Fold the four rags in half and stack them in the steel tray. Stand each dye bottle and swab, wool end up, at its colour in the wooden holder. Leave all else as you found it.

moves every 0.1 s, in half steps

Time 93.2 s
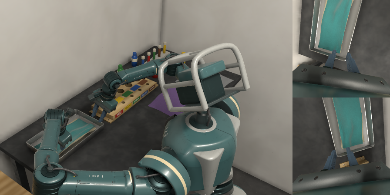C536 R459734538465594499422471556032e545684573 L427734494490594533578528444032e444681402

R534462497496502493503 L535462502495500494503
R537464501495502494500 L539464504495500494500e505476509
R541466502495500494503e529480510 L544464505496500493503e504476515
R544468505495500494500 L547468510495500491500e504478517
R544472505496500493500 L547472513495500494500
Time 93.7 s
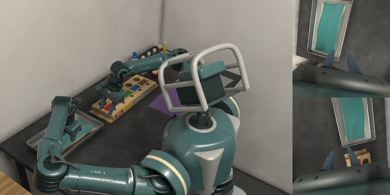C536 R470724538471595495421479557038e552679576 L438724495496596529579521443038e445674405

R538480505495500494500 L540480511496502495500
R528486503 L530486508497502497500
R514492501 L515494503
L504498502
hold
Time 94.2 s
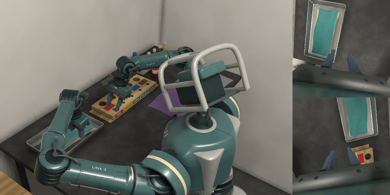C536 R476721539473596493420482558038e556678578 L445721497498596527579518442038e446672408

hold
R517500504500500497500 L515500503500500497500
R536500509499500496500 L535500507499500496500
R551502512497500497500 L554502512497500497500
R564504514496500495500 L567502515496500495500
